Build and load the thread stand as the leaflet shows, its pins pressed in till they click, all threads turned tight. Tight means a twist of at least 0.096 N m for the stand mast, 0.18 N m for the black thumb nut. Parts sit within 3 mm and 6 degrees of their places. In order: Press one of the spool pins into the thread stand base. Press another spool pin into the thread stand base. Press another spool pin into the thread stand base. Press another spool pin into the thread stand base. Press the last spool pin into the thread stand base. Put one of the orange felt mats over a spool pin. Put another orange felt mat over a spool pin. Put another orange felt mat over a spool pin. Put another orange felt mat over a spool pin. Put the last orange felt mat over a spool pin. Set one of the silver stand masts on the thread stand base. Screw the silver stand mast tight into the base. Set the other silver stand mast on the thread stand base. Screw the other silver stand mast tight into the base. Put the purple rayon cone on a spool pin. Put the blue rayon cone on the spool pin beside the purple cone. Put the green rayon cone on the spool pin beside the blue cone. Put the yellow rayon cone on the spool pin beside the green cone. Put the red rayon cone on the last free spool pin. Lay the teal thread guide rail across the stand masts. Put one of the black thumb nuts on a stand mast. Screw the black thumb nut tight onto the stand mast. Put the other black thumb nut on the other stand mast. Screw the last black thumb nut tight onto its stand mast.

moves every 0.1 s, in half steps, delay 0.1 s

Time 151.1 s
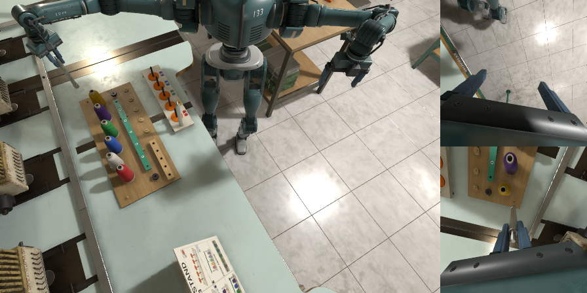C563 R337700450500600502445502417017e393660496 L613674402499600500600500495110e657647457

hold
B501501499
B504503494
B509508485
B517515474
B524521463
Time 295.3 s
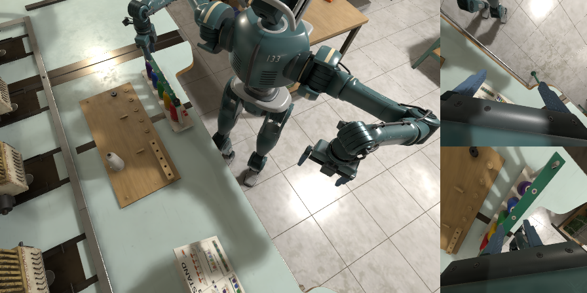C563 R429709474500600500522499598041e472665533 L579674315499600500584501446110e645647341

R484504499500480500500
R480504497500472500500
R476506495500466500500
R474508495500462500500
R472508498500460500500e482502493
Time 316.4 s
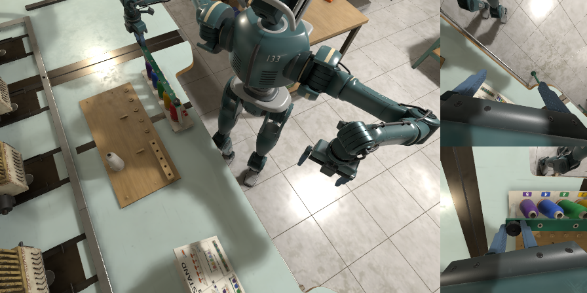C563 R412717503500600500567500426029e479668535 L579674315499600500584501446110e645647341

R500500502500500500509
hold
hold
R500500498500474500500
R500500500500430500500e500498500
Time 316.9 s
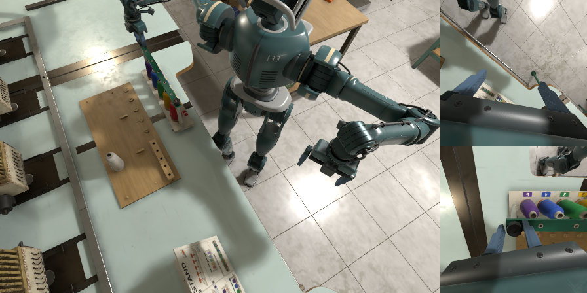C563 R412717504500600501571500430038e479668535 L579674315499600500584501446110e645647341

R500500500500396500500
R500500500500384500500e498492500
R500500500500384500500
R500500500500382500500e498494500
R500500500500382500500
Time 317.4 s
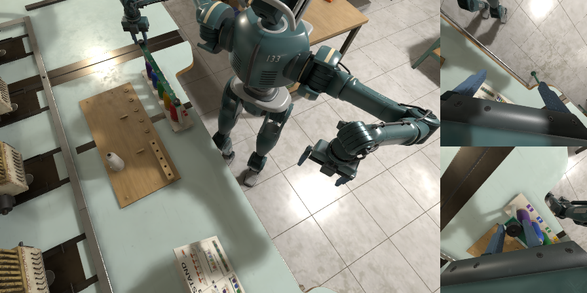C563 R412717504501600501598499520038e479666536 L579674315499600500584501446110e645647341

R500500500500382500500e500498500
R500500500500384500500
R500500500500382500500e500498500
R500500500500382500500
R500500498500384502500e500496500
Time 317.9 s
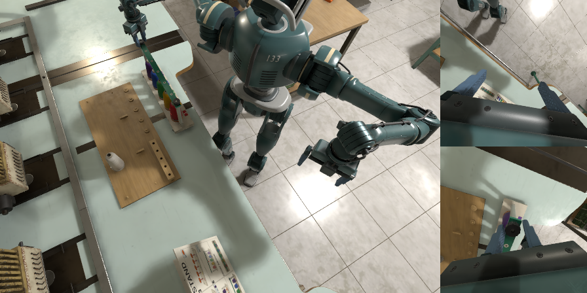C563 R412717504501600501531499595038e479664536 L579674315499600500584500446110e645647341

R500500500500384500500
R500500500500382500500e500496500
R500498500500382500500e500498500
R500500500500384500500
R500500500500384500500e500496500
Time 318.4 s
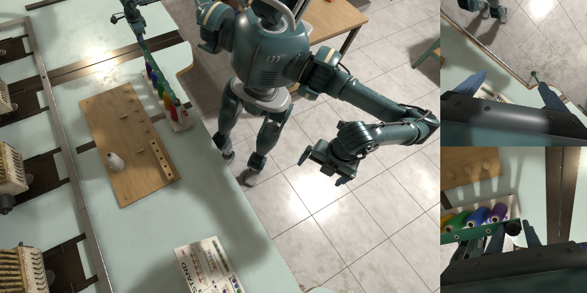C563 R412717504500600501434499575038e479663536 L579674315499600500584500446110e644647341

R500500500500382500500e502502500
R500500500500382500500
R500500500500384500500e500496500
R500502500500382500500
R500500500500382500500e500498500
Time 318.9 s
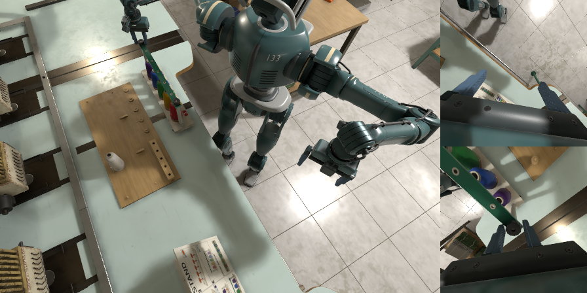C563 R412717503500600501402500481038e479662536 L579674315499600500584501446110e645647341

R500500500500382500500e500498500
R500500500500384500500
R500500500500384500500e496498498
R500500500502382500500
R500500500500382500500e500500500
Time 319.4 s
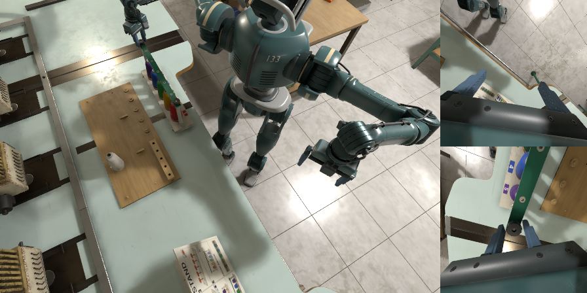C563 R412717504500600501457500410038e479661536 L579674315499600500584501446110e644647341

R500500500500384500500
R500500500500408500500e502502500
R500500500502452500500
R500500500500486500500
hold
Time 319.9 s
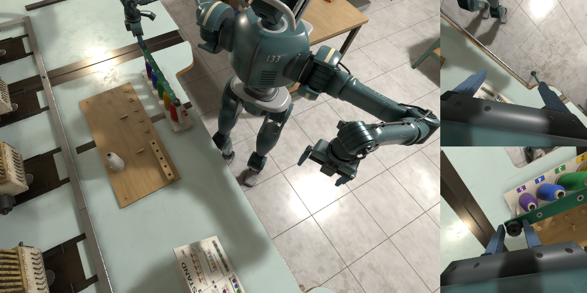C563 R412717503500600501529501404038e479661536 L579674315499600500584500446110e645647341

R500500500500500500493
hold
R500500500500500500493
hold
R500500502500500500493
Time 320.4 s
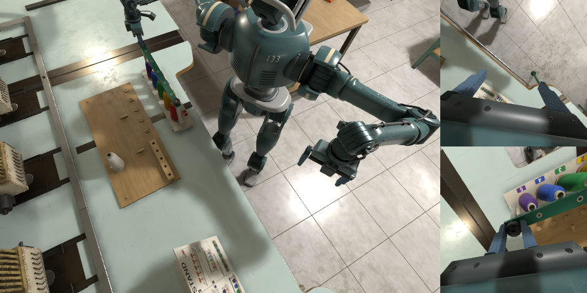C563 R412717503500600501529501404029e479661536 L579674315499600500584501446110e645647341

hold
R500500500500526500500
R500500500500570500500e500502500
R498500502500604500500
R498500502500614500500e500504500
R500500502500616500500e500504500
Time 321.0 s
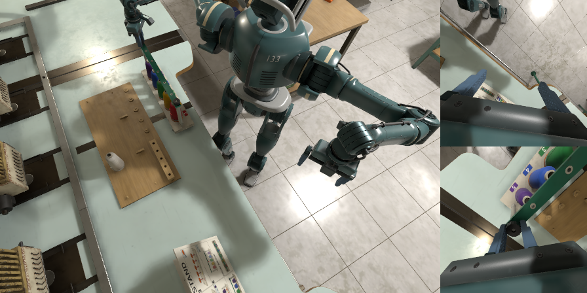C563 R412717503500600501468501405029e479661536 L579674315499600500584501446110e645647341

R500500502500618500500e500506500
R500500502500618500500
R500500502500618500500e502506500
R500500502500618500500
R500500502500618502500e502508500
